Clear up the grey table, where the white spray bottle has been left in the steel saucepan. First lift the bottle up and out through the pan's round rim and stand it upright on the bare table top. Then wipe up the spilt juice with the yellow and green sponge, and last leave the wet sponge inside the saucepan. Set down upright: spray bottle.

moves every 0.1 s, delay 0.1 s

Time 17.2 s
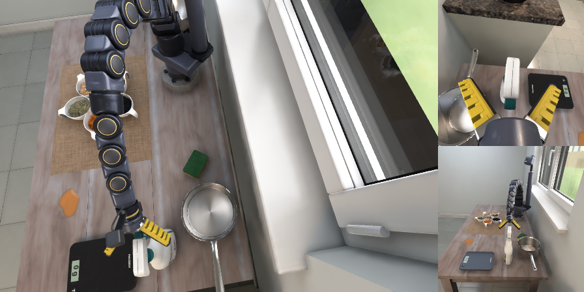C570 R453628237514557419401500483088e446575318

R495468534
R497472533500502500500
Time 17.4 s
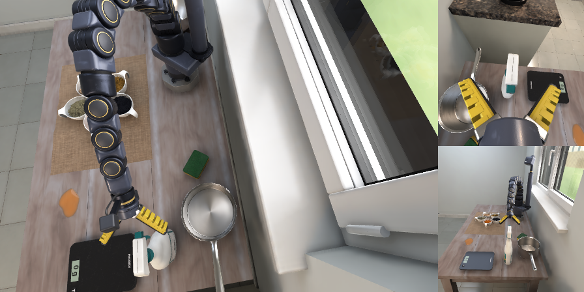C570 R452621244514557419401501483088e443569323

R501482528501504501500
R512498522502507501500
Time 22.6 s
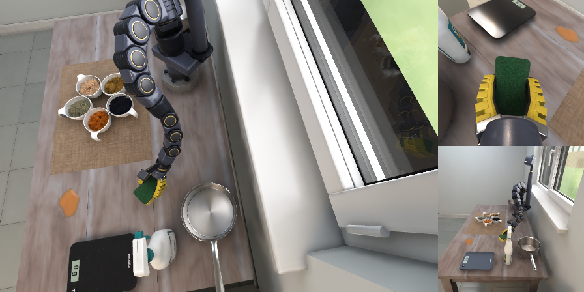C570 R436674275448560438423500564048e451600325

R452502477499504500500
R452502478500504500500
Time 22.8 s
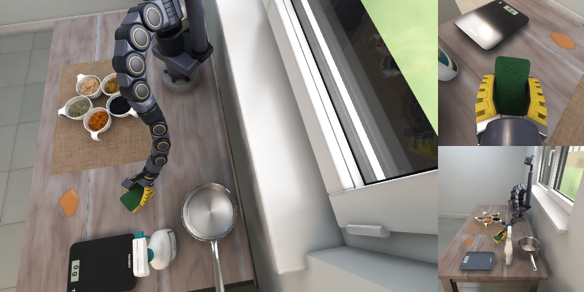C570 R426674269446559440426500567048e448602323

R450501480501503500500
R450500482501502499500
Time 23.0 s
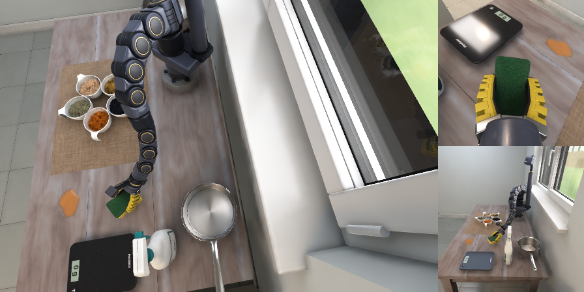C570 R415675264444559442428500569048e445604321

R450500484502501498500
R449502486502500497500
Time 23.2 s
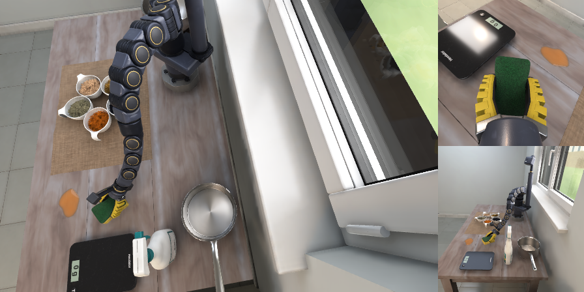C570 R404675260444561443429500570048e441606319

R449504488502500497500
R450509490502500498500
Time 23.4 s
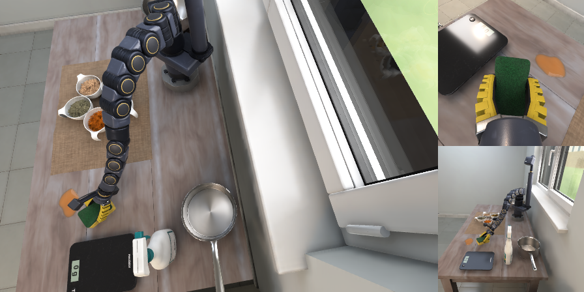C570 R393675257445562444429500570048e435608316

R457517492502500498500
R465525496502500498500
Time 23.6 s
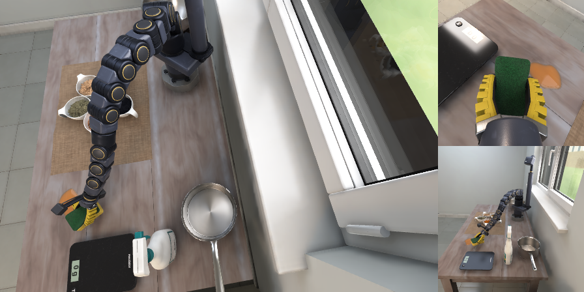C570 R382677255446564445429500570048e427610313

R476526499501500498500
R486523503
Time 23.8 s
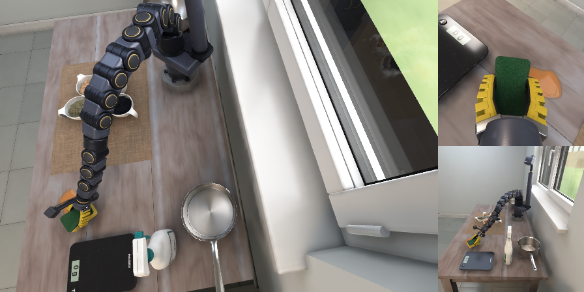C570 R375683254447566446429500570048e420615312

R494513501
R498507502
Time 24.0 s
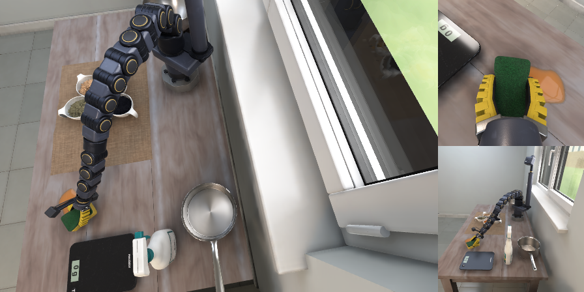C570 R373686254447566446429501570048e417620312

hold
hold
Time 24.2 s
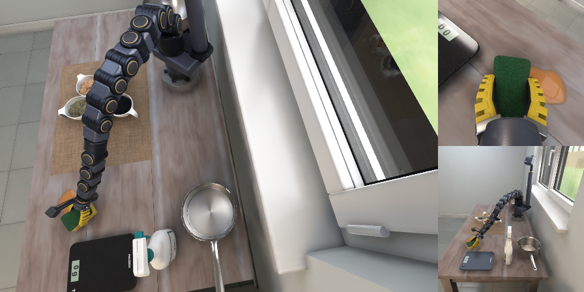C570 R373687254447565446429501570048e417621312

R492504509
R484504517
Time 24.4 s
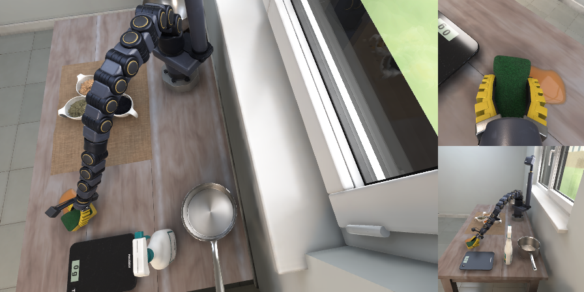C570 R373687254447565446429501570048e417621312

R480503522
R479503524
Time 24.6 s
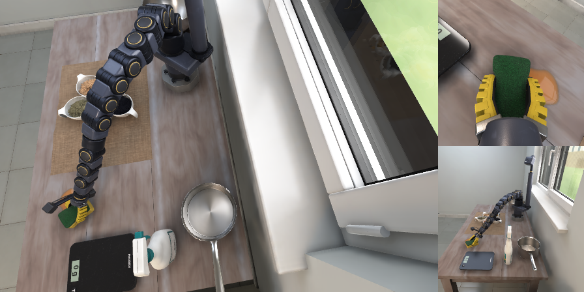C570 R369687258448565446428501570048e416621314

R479503524
R478502523
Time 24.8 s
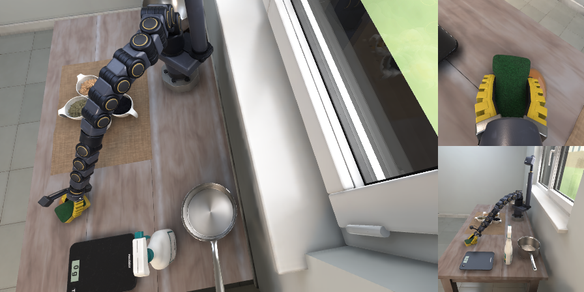C570 R365687263448566446428501570048e415622317

R478502523
R478502523
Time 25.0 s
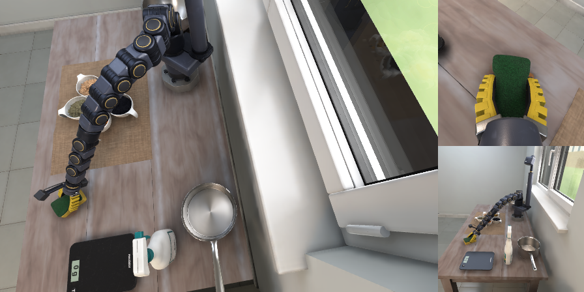C570 R360687267448566446429501570048e413623319

R478502523
R479503521
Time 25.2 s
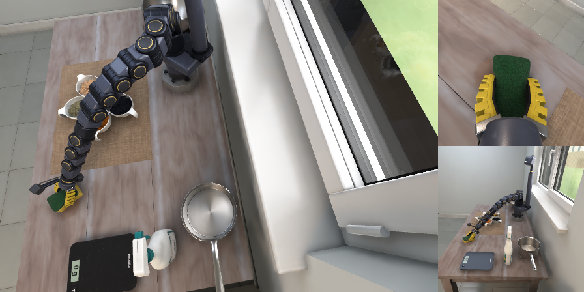C570 R355687272447565446429501570048e411624322

R480503512
R483503502
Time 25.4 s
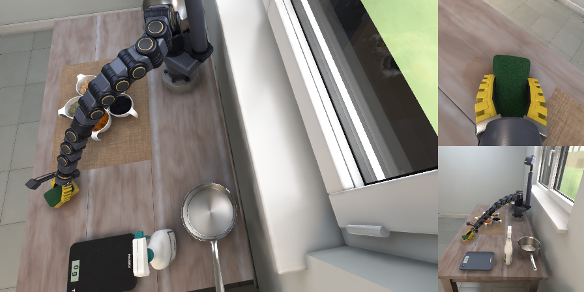C570 R351687275447566446429501570048e409624325

R495503490
R506503484
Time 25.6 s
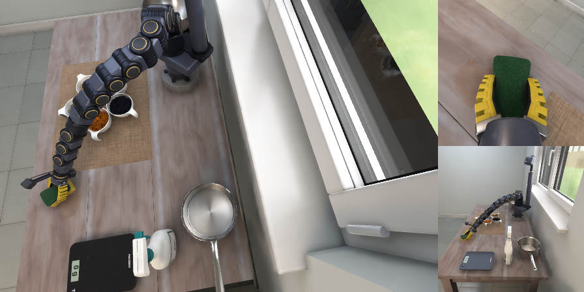C570 R348687274447566446429500570048e405624325

R515503480
R522503478
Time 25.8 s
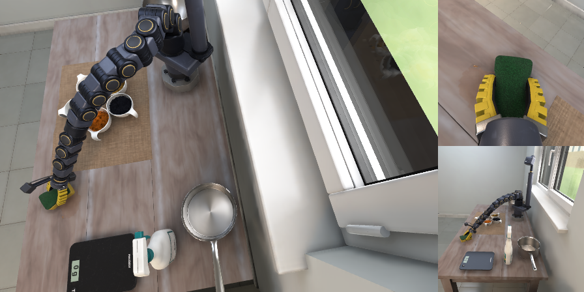C570 R350687270447565446429500570048e404624323

R524502478
R524502478
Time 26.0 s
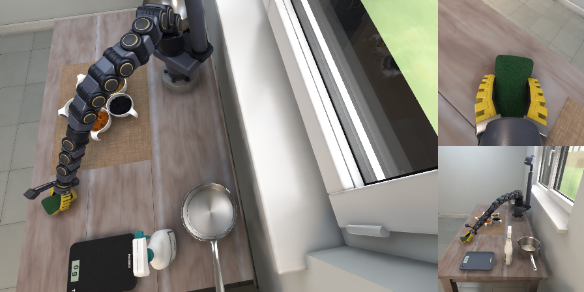C570 R354687266447566446429500570048e405623320

R523502478
R524503478
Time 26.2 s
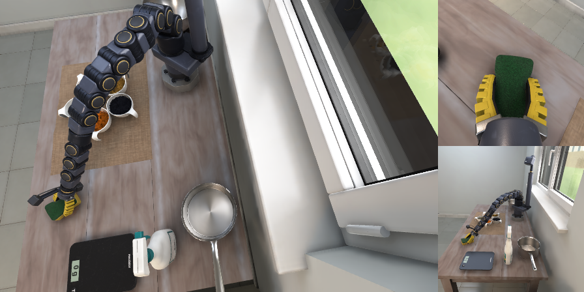C570 R358687261447565446429500570048e406622318

R524503479
R525502479
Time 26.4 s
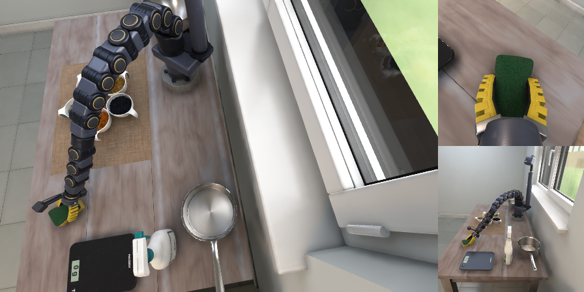C570 R363687257447565446429500570048e408622315

R526498482
R528493488
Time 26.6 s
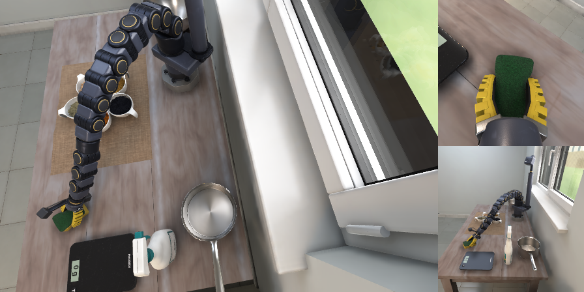C570 R368687253447565446429500570048e411623313

R532485493
R534477498
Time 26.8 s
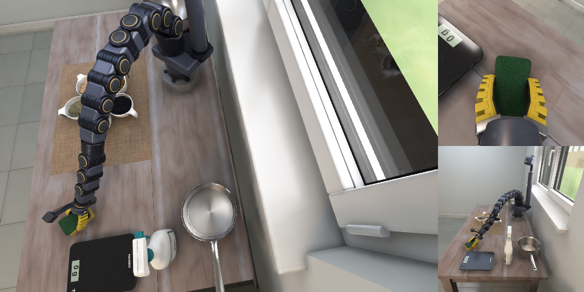C570 R374685250447566446429500570048e415622311

R534474502
R532473504
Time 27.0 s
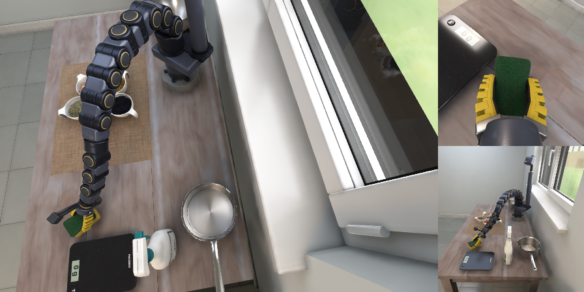C570 R382680250447566446429500570048e420615310

R526479504
R518484502
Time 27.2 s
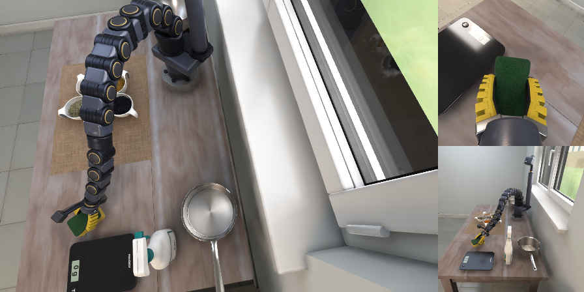C570 R389674251447565446429500570048e425608311

R509493502
R503497500
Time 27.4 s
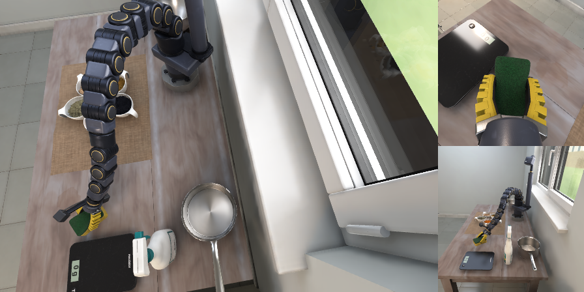C570 R392672252447566446429500570048e428604311

hold
hold
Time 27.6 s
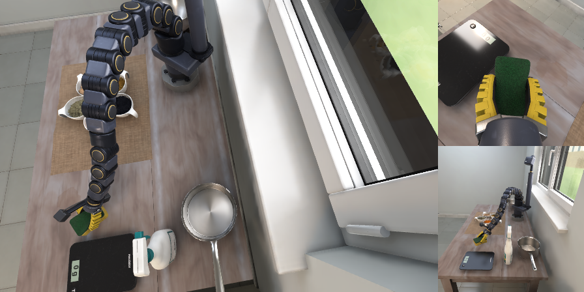C570 R392671252447566446429500570048e429604311

R511497505501498499500
R525494510503497498500
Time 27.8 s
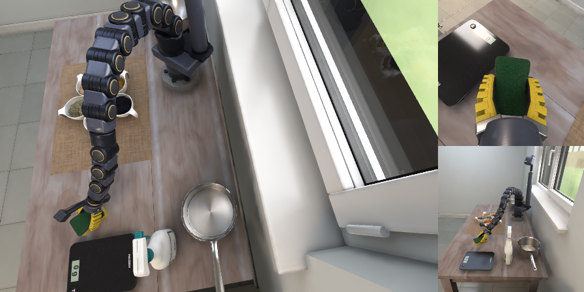C570 R393671252448566446429500570048e429604311

R536491514504496496500
R544490517505496495500
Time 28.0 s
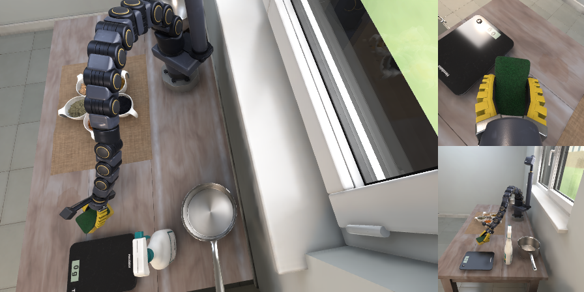C570 R399670255450568447427500568048e432600312

R547488517505495496500
R549489517505495496500
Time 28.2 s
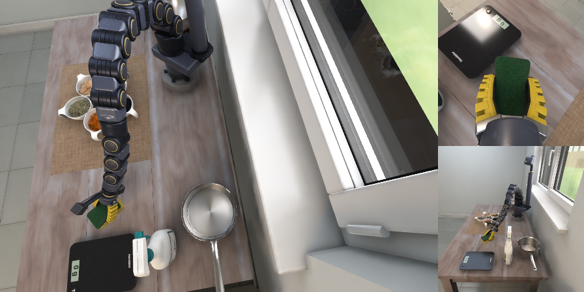C570 R409667259455572447424500565048e439595313

R550489516505494496500
R551489514505494496500
